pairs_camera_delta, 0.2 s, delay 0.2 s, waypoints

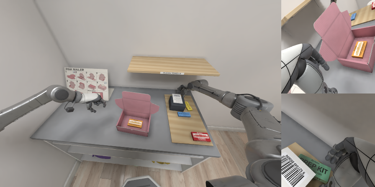R 390 10 928, -21 74 64, -15 -67 73, 62, tips 12 12 134, 25 90 135, 7 90 135, -11 91 131. L -271 99 617, 6 70 72, -77 49 -41, 30, tips 13 -19 134, 16 -83 135, 6 -47 80, -11 -43 71. Base. Head -7 42. Camera 682, 0 -74 -68

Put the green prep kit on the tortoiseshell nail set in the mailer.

R: position x=-16 y=+10 z=+18 rotation rx=+0.0 ry=-1.5 rz=-1.3 grip=-1 thumb thumb_x=+0 thumb_y=+0 thumb_z=+0 index index_x=+0 index_y=-1 index_z=+0 middle middle_x=+0 middle_y=+0 middle_z=+0 ring ring_x=+0 ring_y=+1 ring_z=+0 | L: position x=+0 y=+0 z=+0 rotation rx=-0.2 ry=+0.4 rz=+0.2 grip=+1 thumb thumb_x=+0 thumb_y=+0 thumb_z=+0 index index_x=+0 index_y=+0 index_z=+0 middle middle_x=+0 middle_y=+0 middle_z=+0 ring ring_x=+0 ring_y=+0 ring_z=+1 | base forward=+0 left=+0 turn_left=+0.0 | head pan=+0.2 tilt=+0.1
